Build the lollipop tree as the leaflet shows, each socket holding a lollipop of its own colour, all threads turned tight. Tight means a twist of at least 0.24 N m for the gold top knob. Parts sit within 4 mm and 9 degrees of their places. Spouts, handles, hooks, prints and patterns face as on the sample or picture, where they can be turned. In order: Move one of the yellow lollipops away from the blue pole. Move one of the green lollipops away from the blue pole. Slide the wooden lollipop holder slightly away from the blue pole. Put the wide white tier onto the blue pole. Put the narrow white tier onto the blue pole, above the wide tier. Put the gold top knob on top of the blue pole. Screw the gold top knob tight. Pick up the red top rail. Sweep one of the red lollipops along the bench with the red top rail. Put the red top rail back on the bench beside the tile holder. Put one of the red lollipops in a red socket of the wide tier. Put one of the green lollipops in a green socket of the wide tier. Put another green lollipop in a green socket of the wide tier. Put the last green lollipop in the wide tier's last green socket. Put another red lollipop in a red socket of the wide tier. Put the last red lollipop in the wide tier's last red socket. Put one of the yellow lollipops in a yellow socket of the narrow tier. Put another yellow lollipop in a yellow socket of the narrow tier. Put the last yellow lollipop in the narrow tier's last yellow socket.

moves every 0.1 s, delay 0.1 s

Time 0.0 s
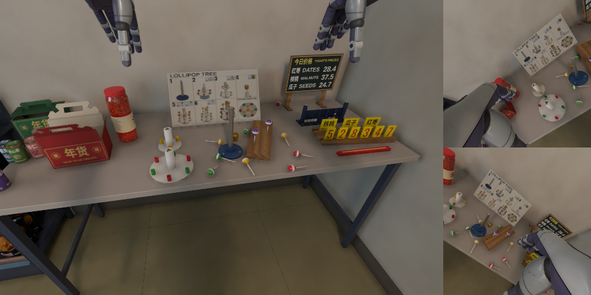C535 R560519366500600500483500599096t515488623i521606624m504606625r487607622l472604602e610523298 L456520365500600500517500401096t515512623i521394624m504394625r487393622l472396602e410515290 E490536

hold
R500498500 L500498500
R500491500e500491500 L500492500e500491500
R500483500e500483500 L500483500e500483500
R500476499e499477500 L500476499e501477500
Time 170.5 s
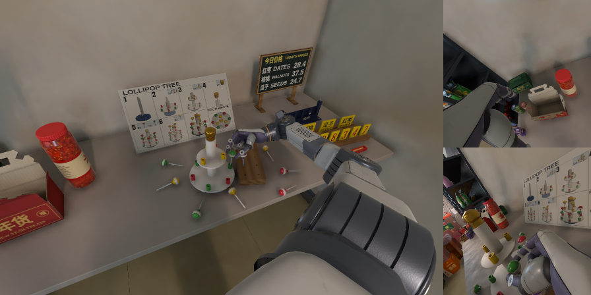C541 R512626388441537428421492561012t515527625i515564626m507545563r490542556l478542551e578592333 L380517310500600500574500433096t515512623i521394624m504394625r487393622l472396602e390512222 E452542

R502499502t500497500i500503500r500499500
R506497506t500495500i500505500
R509492511t500494500i500508499m500498503r500500503l500499504
R510482514t500497500i500505499m500499506r500499503l500499503
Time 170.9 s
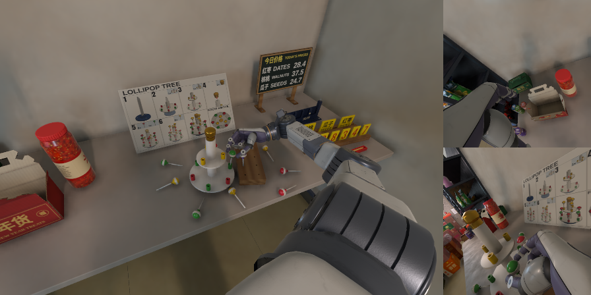C541 R513626390441537428421492561018t515524625i515568626m507545563r490542556l478542551e578592334 L380517310500600500574500433096t515512623i521394624m504394625r487393622l472396602e390512222 E452542

R510473513i500502500m500500506r500499507l501498506
R508469509t500501500i500499500m500500506l500499503
R504471505m500500505r500500504l500500503
R501482502m500500502r500500502l500500502
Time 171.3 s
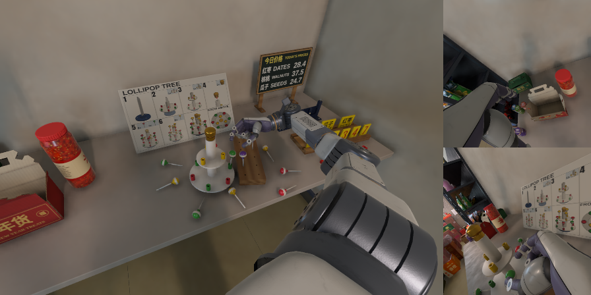C541 R517616395441537428421492561022t515521624i515573626m507544570r490540563l478539557e577588337 L380517310500600500574500433096t515512623i521394624m504394625r487393622l472396602e390512222 E452542

Rm500500502r500500502
R500500500
Rl501500501
Rm500500501 B499500500
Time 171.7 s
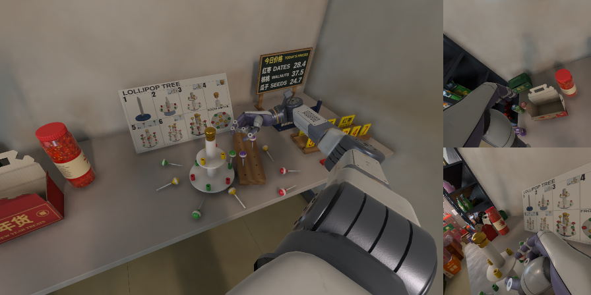C541 R517612395441537428421492561021t515522625i515572625m507544573r490540565l478539559e579586337 L380517310500600500574500433096t515512623i521394624m504394625r487393622l472396602e390512222 E452542

B491504500
B478511500
B465516500
R502496495501500501500 B461518500
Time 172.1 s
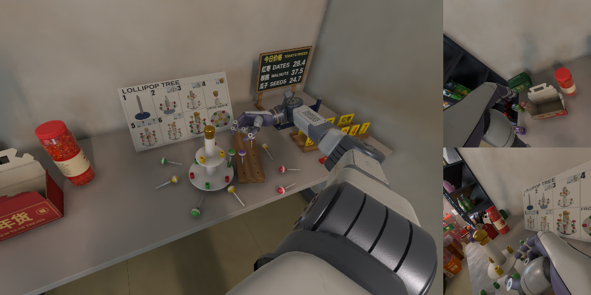C541 R518612394442537428421493561021t515522625i515572625m507543574r490540566l479539559e579585335 L380518310500600499574499433096t515512623i521394624m504394625r487393622l472396602e391512220 E452542

B467516500
B481509500
R497504505
hold
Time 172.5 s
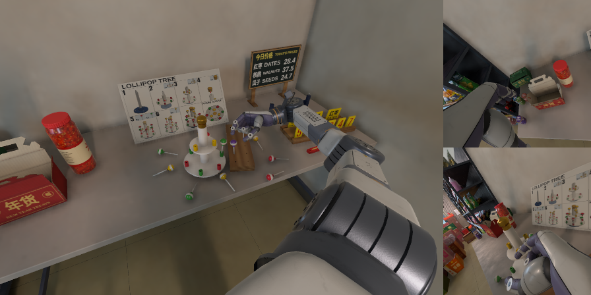C541 R517611396441538429421491560021t515522625i515572625m507543574r490540566l479539559e578586340 L380516310500600501574501433096t515512623i521394624m504394625r487393622l472396602e389512225 E452542

hold
hold
hold
hold
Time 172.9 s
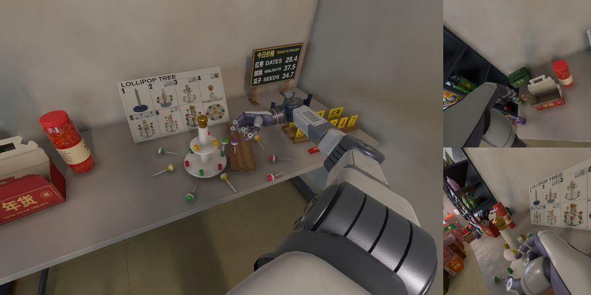C541 R517612395441537428421492560021t515522625i515572625m507543574r490540566l479539559e579586337 L380518310500600500574500433096t515512623i521394624m504394625r487393622l472396602e390512222 E452542

hold
hold
hold
hold
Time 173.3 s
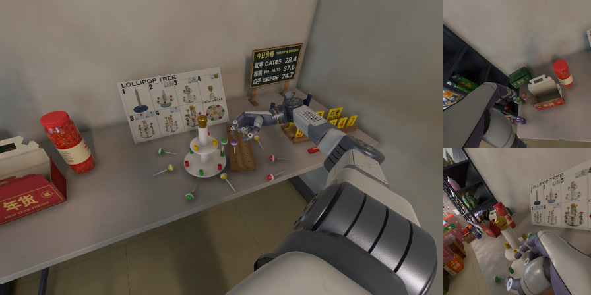C541 R517612395441537428421492560021t515522625i515572625m507543574r490540566l479539559e579586337 L380518310500600500574500433096t515512623i521394624m504394625r487393622l472396602e390512222 E452542

R496497509t500499500i500501500
R492495520
R487494527501500499500
R485493530503501497500
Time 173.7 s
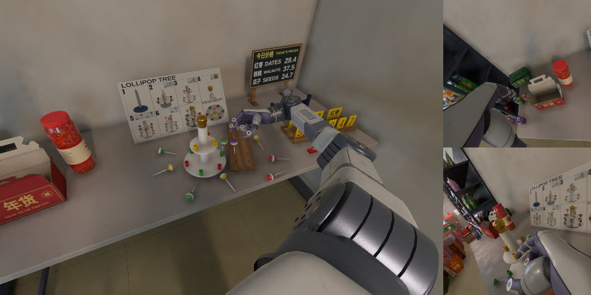C541 R516611399441537428421491560022t515521625i515573625m507543574r490540566l479539559e573586341 L380517310500600500574500433096t515512623i521394624m504394625r487393622l472396602e390512223 E452542

R481492528506501494500
R477491523510502490500
R472492520513502487500
R470493517514503486500
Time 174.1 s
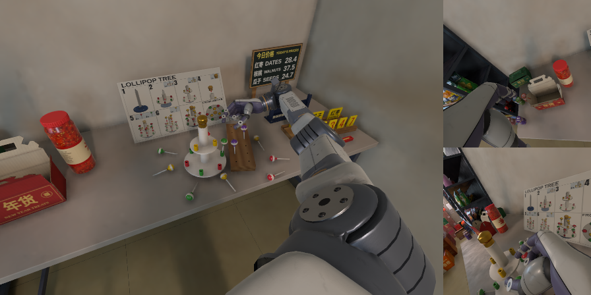C541 R508608410444547432421493561022t515521625i515573625m507544574r490540566l479539559e559581349 L380517310500600500574500433096t515512623i521394624m504394625r487393622l472396602e390512222 E452542

R467494515514503486500
R466496512514504486500
R464496510514504486500
R464497509514504486500
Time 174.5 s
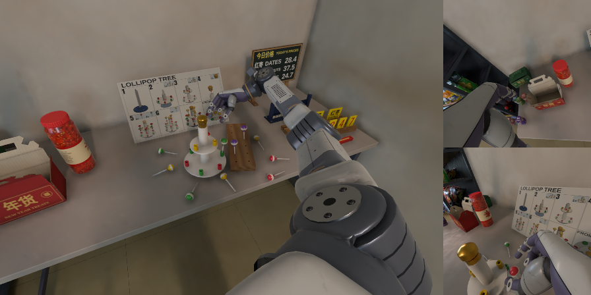C541 R495607417453570446423497563022t515521625i515573625m507544574r490540566l479539559e557578351 L380517310500600500574500433096t515512623i521394624m504394625r487393622l472396602e390512222 E452542

R462497508514504485500
R461498507513504485500
R461499507513504486500
R461500506514504486500
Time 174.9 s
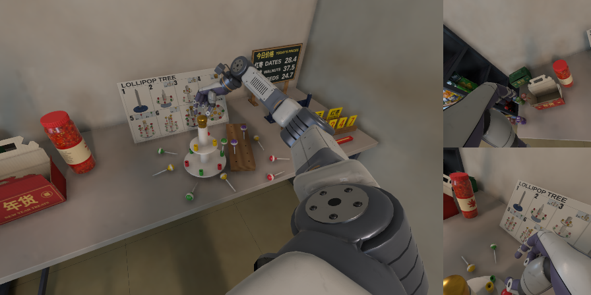C541 R480606421468587463426501567022t515521625i515573625m507544574r490540566l479539559e552576353 L380517310500600500574500433096t515512623i521394624m504394625r487393622l472396602e390512222 E452542

R461502505514504486500
R459503503514504485500
R460505502513505485500
R460508501513505486500
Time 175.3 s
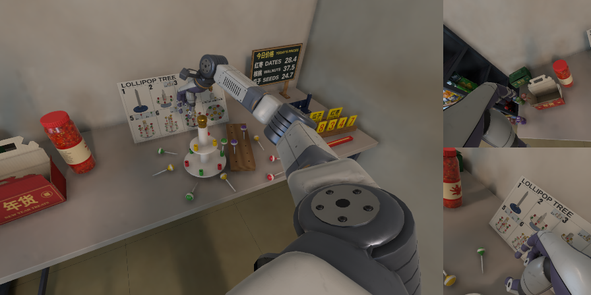C541 R465607424486597482430503572022t515521625i515573625m507544574r490540566l479539559e541574355 L380517310500600500574500433096t515512623i521394624m504394625r487393622l472396602e390512222 E452542

R461512499513504486500
R463515496513504486500
R465519492514504485500
R470523488514504485500
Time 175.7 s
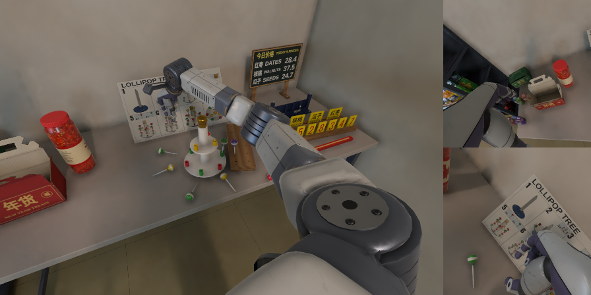C541 R449612425506600501436503576022t515521625i515573625m507544574r490540566l479539559e526574355 L380517310500600500574500433096t515512623i521394624m504394625r487393622l472396602e390512222 E452542

R474527485514504485500
R477530484513504485500
R479533483512504487500
R481535484510503490500
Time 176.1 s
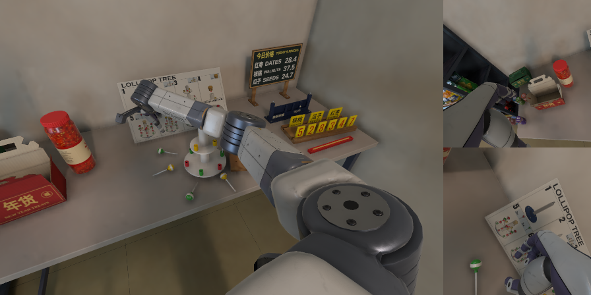C541 R438622420528594519441502581022t515521625i515573625m507544574r490540566l479539559e512577351 L380517310500600500574500433096t515512623i521394624m504394625r487393622l472396602e390512222 E452542

R486536488507502493500
R495532495
R501523500
hold
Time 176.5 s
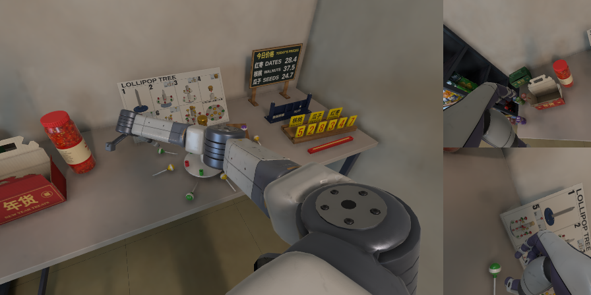C541 R433636416539588527444500583022t515521625i515573625m507544574r490540566l479539559e503583346 L380518310500600500574500433096t515512623i521394624m504394625r487393622l472396602e390512222 E452542

R500503500
hold
hold
R501508502
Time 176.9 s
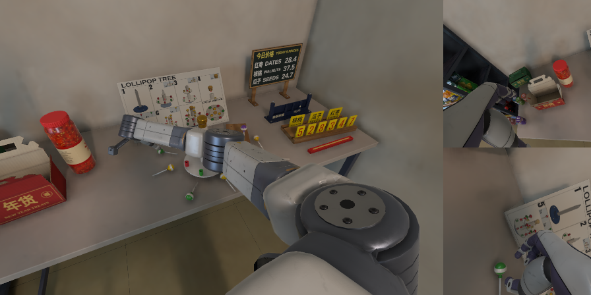C541 R434639416538588527444499583022t515521625i515573625m507544574r490540566l479539559e502584345 L380517310500600500574500433096t515512623i521394624m504394625r487393622l472396602e390512222 E452542

R503517503
R504522503
R504519503
R503515503
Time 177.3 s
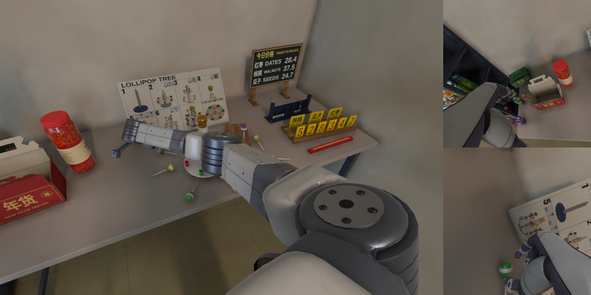C541 R434645417538588527444500583022t515521625i515573625m507544574r490540566l479539559e501585344 L380517310500600500574500433096t515512623i521394624m504394625r487393622l472396602e390512222 E452542

R502510502
hold
hold
R500500500
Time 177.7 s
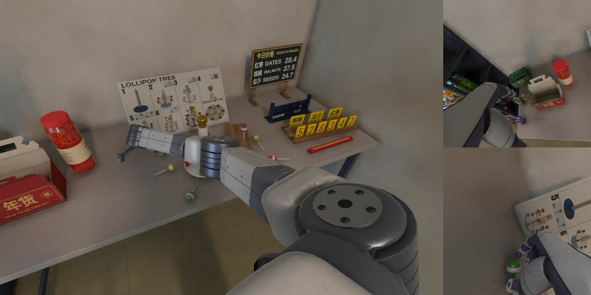C541 R435650417538588527444500583022t515521625i515573625m507544574r490540566l479539559e500587343 L380517310500600500574500433096t515512623i521394624m504394625r487393622l472396602e390512222 E452542

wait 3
Rt500506500i500495500
hold
Rt500505500i500495500
Rt500505500i500495500
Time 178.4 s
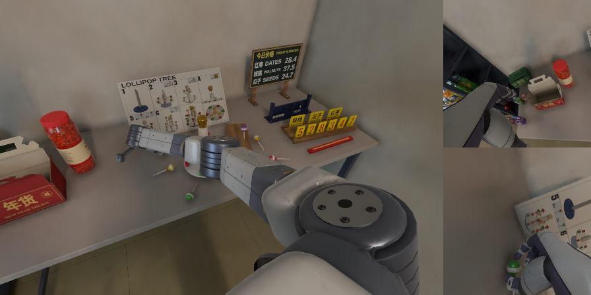C541 R435650417538588527444500583016t515525625i515570625m507544574r490540566l479539559e500587343 L380517310500600500574500433096t515512623i521394624m504394625r487393622l472396602e390512222 E452542

Rt500505500i500495500
Rt500505500i500494500
Rt501503499i501496499
Rt501507498i501492498m500500497r500500498l500500498
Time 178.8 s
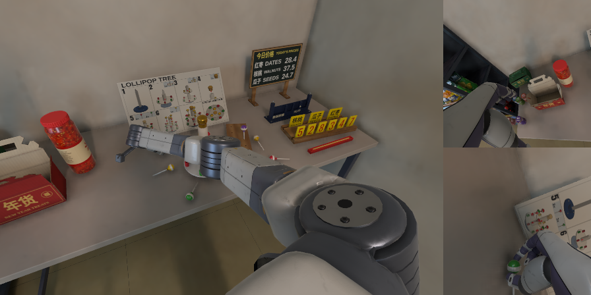C541 R435649417538588527444500583011t515528625i515566626m507544574r490540566l479539559e500587343 L380517310500600500574500433096t515512623i521394624m504394625r487393622l472396602e390512222 E452542

R500495500t501509497i501491497r500500497
R499484500t500510497i501490497m500500497r500500497l501500497
R500473499502502503500m500500497r500500497e514491511
R502467496505506508500m500500497r500500497l501501498
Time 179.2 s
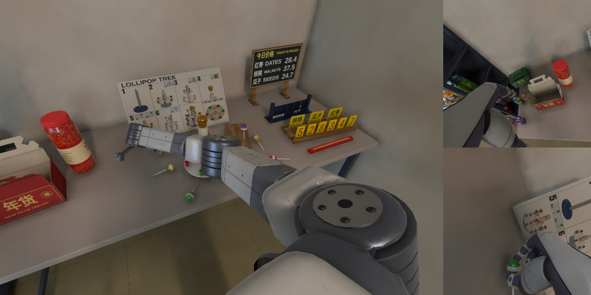C541 R435647417538588527444500583010t515529624i515565625m507544571r490540563l479539557e501586343 L380517310500600500574500433096t515512623i521394624m504394625r487393622l472396602e390512222 E452542

R506466495507509512500m500500497r500500497l500500498
R507467494508511514500
R508468494508511514500m500500497r500501497l500500498
R508469493508511513500
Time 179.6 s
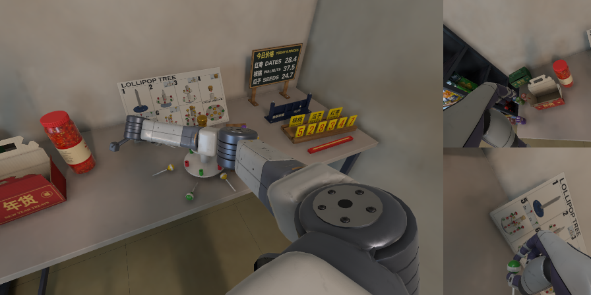C541 R437633416528591531455484588010t515529624i515565625m507544568r490540560l479540554e512585348 L380517310500600500574500433096t515512623i521394624m504394625r487393622l472396602e390512222 E452542

R511470492509511513500m500500497r500501498l500501498
R513472490509511514500
R517475488509511514500m500501498r499501498l500501499
R520478485509511513500e522502502
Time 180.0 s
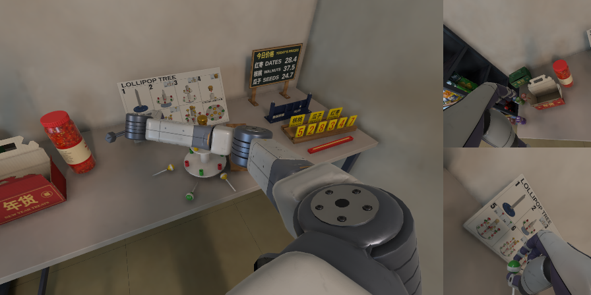C541 R441620413515590540474465590010t515529624i515565625m507544564r491541557l479541552e521586350 L380517310500600500574500433096t515512623i521394624m504394625r487393622l472396602e390512222 E452542

R522483482509511513500e523503501
R524488481509511513500e523505499
R525493480509511513500e522508497
R526495479510511513500e520509496
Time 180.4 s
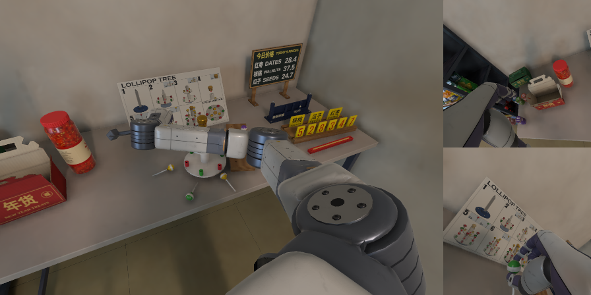C541 R449612406505586550496450586011t515529624i515565625m507545563r490542556l478541552e531587350 L380518310500600500574500433096t515512623i521394624m504394625r487393622l472396602e390512222 E452542

R526498479510511513500
R526501479510510513500
R527502479511510513500
R527503478511510512500
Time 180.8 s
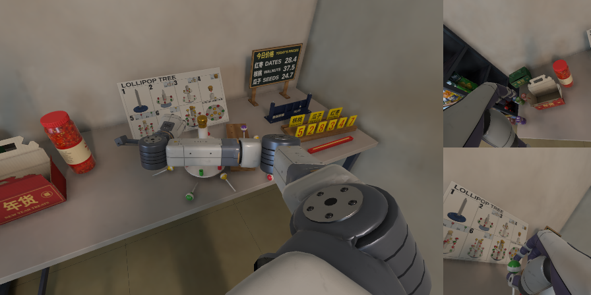C541 R460610397497578563520439577011t515529624i515565625m507545563r490542556l478541552e540591348 L380518310500600500574500433096t515512623i521394624m504394625r487393622l472396602e390512222 E452542

R527503478511510512500e513509493
R526503479511510512500e512511492
R525503479511510513500e511517487
R525503479512509513500e512532475
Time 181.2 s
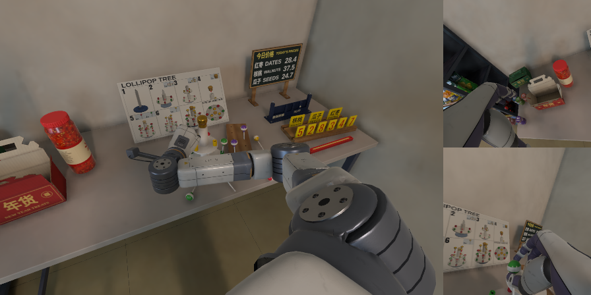C541 R471611389493565575541433562011t515529624i515565625m507545563r490542556l478541552e546596345 L380517310500600500574500433096t515512623i521394624m504394625r487393622l472396602e390512222 E452542

R525506479512509512500e513539467
R524512481511508510500e512536466
R517517487509506507500e509528470
R508520494505503504500e504522475
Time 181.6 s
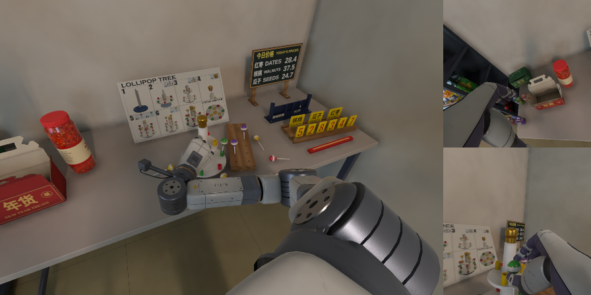C541 R481612380493551586560434545011t515529624i515565625m507545563r490542556l478541552e552609333 L380517310500600500574500433096t515512623i521394624m504394625r487393622l472396602e390512222 E452542

R501517499e500514483
R499509500e499507492
hold
hold
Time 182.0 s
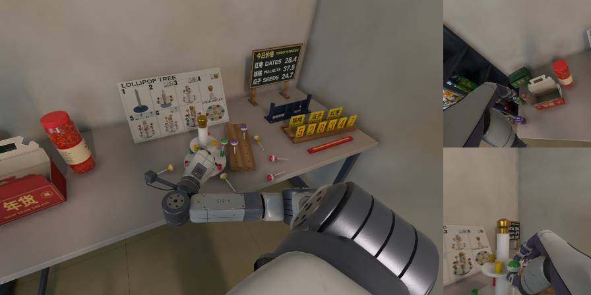C541 R483619379493547588563434540011t515529624i515565625m507545563r490542556l478541552e553616326 L380518310500600500574500433096t515512623i521394624m504394625r487393622l472396602e390512222 E452542

hold
R500502500501500499500
R499505500501500497500e499505494
R499507499e499507491
R500507499e500507490
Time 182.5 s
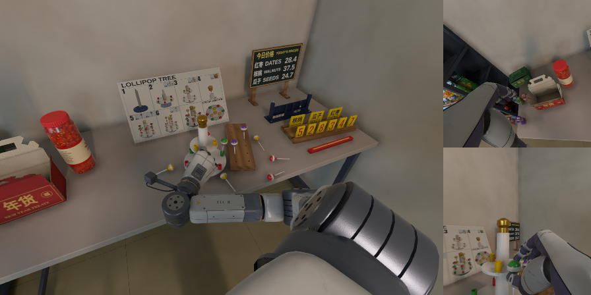C541 R483619379494546589562432539011t515529624i515565625m507545563r490542556l478541552e552616325 L380517310500600500574500433096t515512623i521394624m504394625r487393622l472396602e390512222 E452542

R500507500e500507491
R500506500e500506492
Re500504495
hold
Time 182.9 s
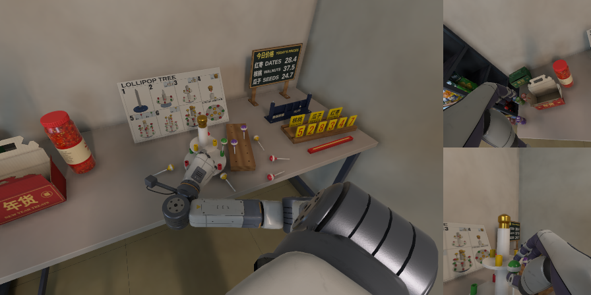C541 R483622379494546589562432539011t515529624i515565625m507545563r490542556l478541552e552619321 L380517310500600500574500433096t515512623i521394624m504394625r487393622l472396602e390512222 E452542

hold
R500505500
R500510500501500501500e500506490
R501511497504500502500e500511483
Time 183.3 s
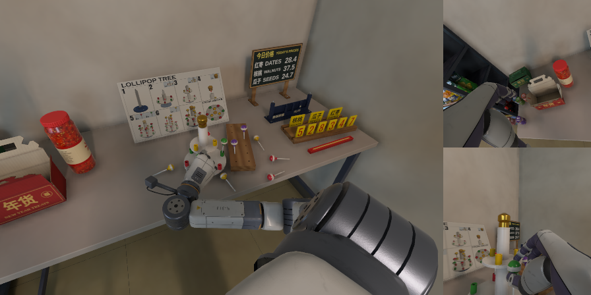C541 R483623379494546589562432539011t515529624i515565625m507545563r490542556l478541552e552620320 L380517310500600500574500433096t515512623i521394624m504394625r487393622l472396602e390512222 E452542

R503508495507500504500e501512480
R503504496e501507487
hold
R500500500501500500500
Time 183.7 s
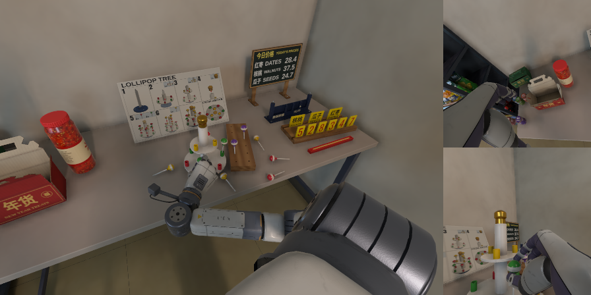C541 R483626377493540591564432535011t515529624i515565625m507545563r490542556l478541552e553624314 L380517310500600500574500433096t515512623i521394624m504394625r487393622l472396602e390512222 E452542

hold
hold
R500500499t500507499i501493499r500501500
Rt500502500i500498500e500504493
